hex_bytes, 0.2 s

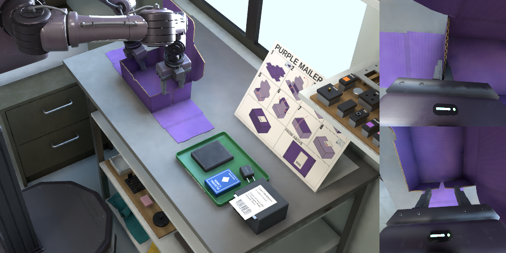R -50 1188 1426, -6 99 11, 86 -1 50, 58. L -173 1265 1639, 20 97 12, 50 0 -86, 3. Base. Camera 1282, 1 69 72, 100 -1 0

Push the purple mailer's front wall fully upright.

73582E7298017FD81877F7F57F981B800800800FFF800800800
